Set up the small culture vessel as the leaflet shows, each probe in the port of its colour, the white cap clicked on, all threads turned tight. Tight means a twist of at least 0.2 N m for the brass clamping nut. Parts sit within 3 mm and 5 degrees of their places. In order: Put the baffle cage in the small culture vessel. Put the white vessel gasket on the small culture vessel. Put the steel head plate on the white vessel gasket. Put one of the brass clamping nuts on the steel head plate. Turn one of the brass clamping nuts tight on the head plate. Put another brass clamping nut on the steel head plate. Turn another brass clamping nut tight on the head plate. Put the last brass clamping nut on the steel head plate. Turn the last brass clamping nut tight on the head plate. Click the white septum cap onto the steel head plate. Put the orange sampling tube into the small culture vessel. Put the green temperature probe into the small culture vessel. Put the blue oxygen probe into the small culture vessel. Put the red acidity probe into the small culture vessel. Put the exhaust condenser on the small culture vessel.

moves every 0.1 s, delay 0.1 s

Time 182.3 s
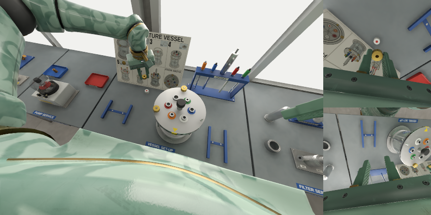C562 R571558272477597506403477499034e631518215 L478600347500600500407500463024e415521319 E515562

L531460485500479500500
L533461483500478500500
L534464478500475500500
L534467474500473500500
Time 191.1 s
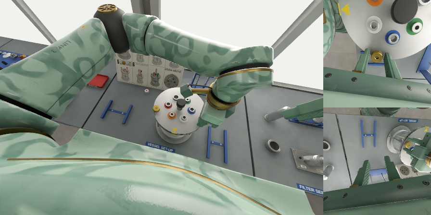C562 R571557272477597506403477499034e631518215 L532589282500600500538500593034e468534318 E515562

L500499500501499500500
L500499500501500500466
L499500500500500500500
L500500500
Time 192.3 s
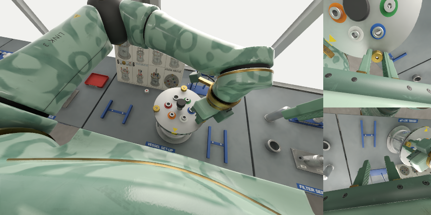C562 R571557272477597506403477499034e631518215 L532589282500600500594500534024e468528317 E515562

L499499499500553500500
L499499499500554500500
L499499499500554500500
L498499499500554500500
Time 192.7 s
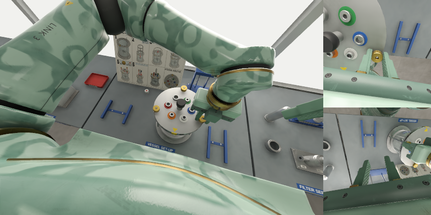C562 R571557272477597506403477499034e631518215 L532589282500600500584500445024e469521316 E515562

L498499500500554500500
L498499500499554500500
L498499500499554500500
L498499500500554500500
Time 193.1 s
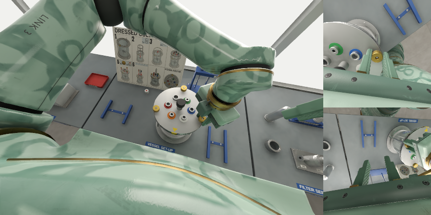C562 R571557272477597506403477499034e631518216 L532589282500600500525500403024e469518315 E515562

L498499500500554499500
L498499501499554500500
L498499501500554500500
L498498501500554500500
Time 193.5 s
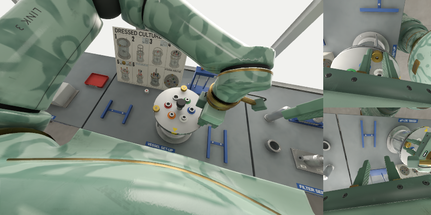C562 R571557272477597506403477499034e631518216 L532589282500600500437500422024e469513314 E515562

L498498501500554500500
L498498501500553500500
L498498501500553500500
L499498502500554500500
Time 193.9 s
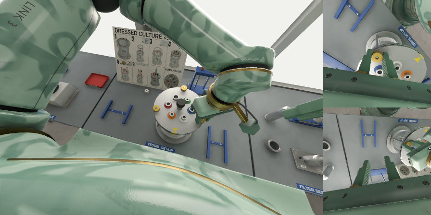C562 R571557272477597506403477499034e631518215 L532589282500600500401500484024e470511313 E515562

L499498502500554499500
L499498502501554499500
L499498502501554499500
L499498501500554500500
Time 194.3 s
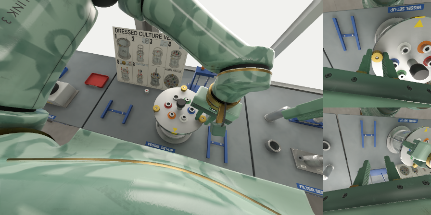C562 R571557272477597506403477499034e631518216 L532589282500600500422500562024e470509312 E515562

L500498501500554500500
L500498501500550499500
L500498501500531499500
hold
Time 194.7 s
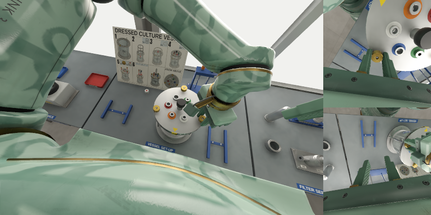C562 R571557272477597506403477499034e631518215 L532589282500600500486500599024e471507312 E515562

hold
hold
L500498501500500500510
hold
hold
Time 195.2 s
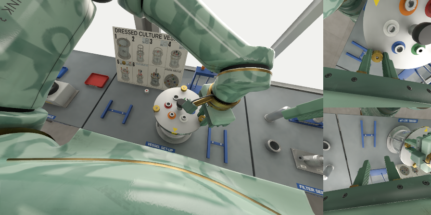C562 R571557272477597506403477499034e631518215 L532589282500600500490500600034e470507311 E515562

hold
L500500499500487500500
L500500499500465500500
L499500499500451500500
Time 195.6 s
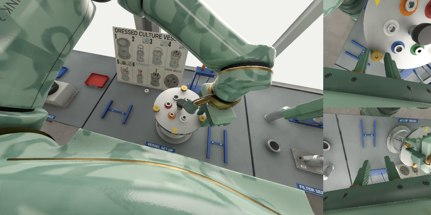C562 R571557272477597506403477499034e631518215 L532589282500600500482500598034e470507311 E515562

L499500500500446500500
L500499500501446501500e499506503
L500499500501446501500
L500500499500446500500
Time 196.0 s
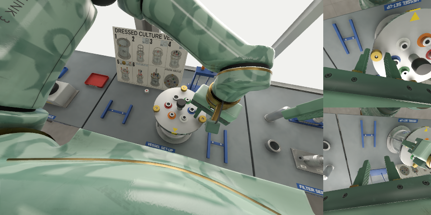C562 R571558272477597506403477499034e631518215 L532589282499600500412499548034e470510313 E515562

L499500500500446500500
L499500500500446500500
L500500499500446500500
L500499499500446500500
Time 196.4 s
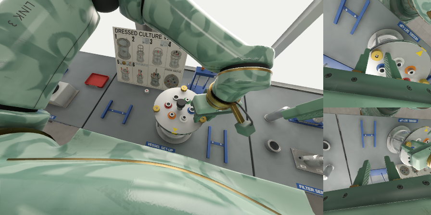C562 R571558272477597506403477499034e631518215 L532589283500600500403500477034e470511313 E515562

L500499500500446500500
L500500500501446500500
L499500500501446501500
L499500499500447501500e499510503
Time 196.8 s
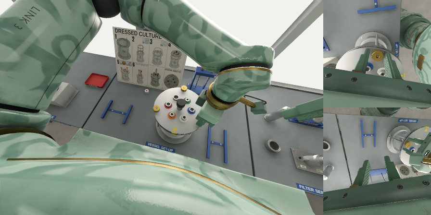C562 R571558272477597506403477499034e631518215 L532589282500600500452500412034e469514314 E515562

L500500499500447500500
L500500500500446500500
L500499500501446500500
L500500500501446500500
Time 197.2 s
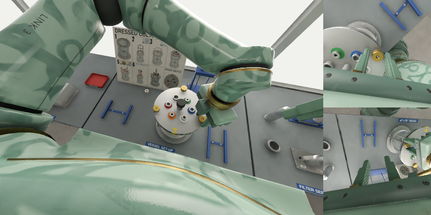C562 R571558272477597506403477499034e631518215 L532589282500600500532500405034e469518316 E515562

L499500499500446500500
L499500499500446500500e499515503
L500500500500446501500
L500500500500446501500
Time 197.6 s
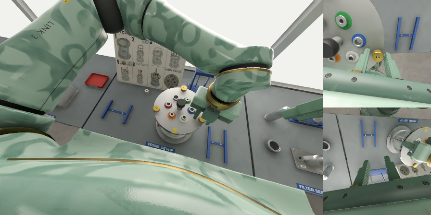C562 R571558272477597506403477499034e631518215 L532589282500600500592500460034e468523317 E515562

L500500500501446500500
L499500499501447500500
L499500499500447500500
L500500500500446501500
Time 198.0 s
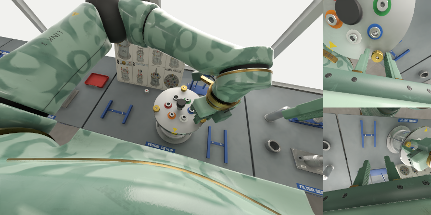C562 R571557272477597506403477499034e631518215 L532589282500600500591500541034e468528317 E515562

L500500500500446501500
L500500499500459500500
L499499499500481500500
L499500500500495500500
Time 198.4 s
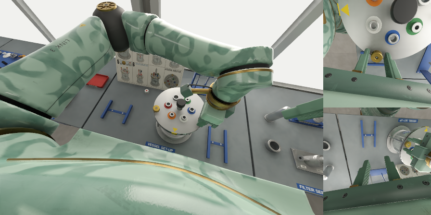C562 R571557272477597506403477499034e631518215 L532589282500600500536500593034e468534318 E515562

hold
L500500500500501500466
hold
L500499500
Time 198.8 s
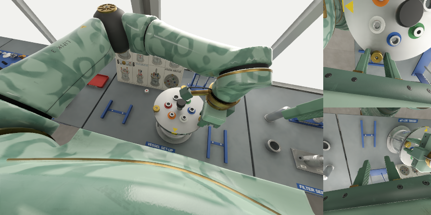C562 R571557272477597506403477499034e631518215 L532589282500600500534500594024e468534318 E515562

hold
L500499500500512500500
L500499500500534500500
L500499500500549500500
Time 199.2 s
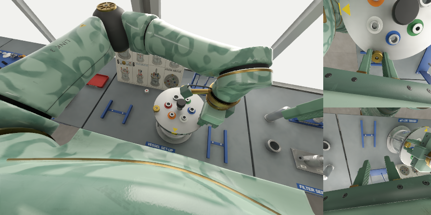C562 R571557272477597506403477499034e631518215 L532589282500600500548500588024e468533318 E515562

L500499500500554499500
L500499499500554499500
L499499499500554500500
L499499499500554500500
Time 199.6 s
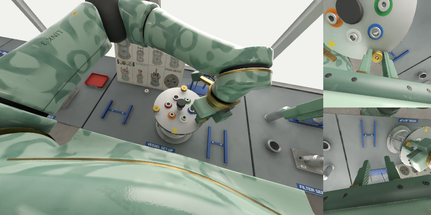C562 R571557272477597506403477499034e631518215 L532589282500600500597500524024e468527317 E515562

L499498499500554500500
L499498499500554500500
L498498499500554499500
L498498499500553499500
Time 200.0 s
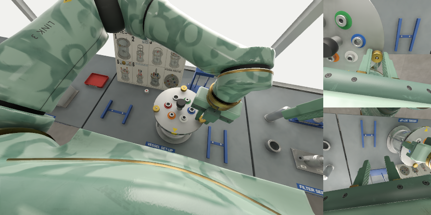C562 R571557272477597506403477499034e631518215 L532589282500600500577500436024e468520316 E515562

L498498499500553500500
L498498500500554500500
L498498500500554500500
L497498500500554500500
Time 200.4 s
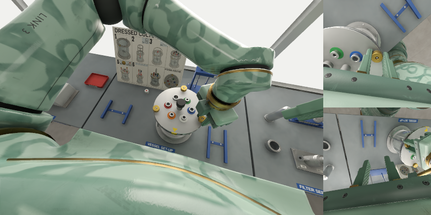C562 R571557272477597506403477499034e631518215 L532589282500600500505500400024e469516315 E515562

L497498500500554500500
L497498501500554500500
L498498501500554500500
L498498501500554500500
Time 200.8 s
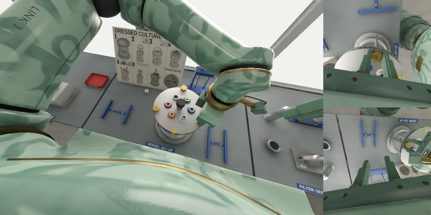C562 R571557272477597506403477499034e631518216 L532589282501600500437500422024e469513314 E515562

L498498501501554500500
L498498502501554500500
L498498502500554500500
L499498502500554500500
